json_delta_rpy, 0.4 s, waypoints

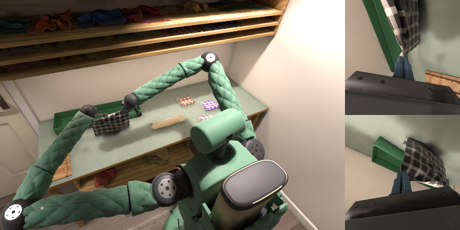R 712 238 206, 62 8 -78, -55 75 -36, 2. L 717 459 196, 61 0 -79, -69 48 -54, 2. Base. Camera -264 420 1045, 64 -36 -68, -45 -89 4

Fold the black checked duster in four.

{"right": {"position": {"x": -39.9, "y": -0.3, "z": -30.4}, "rotation": {"roll": -1.2, "pitch": 0.4, "yaw": -0.3}, "grip": 0.00}, "left": {"position": {"x": -39.4, "y": 0.1, "z": -29.6}, "rotation": {"roll": -1.3, "pitch": 3.0, "yaw": 1.7}, "grip": 0.00}, "base": {"forward": 0.0, "left": 0.1, "turn_left": 0.0}}
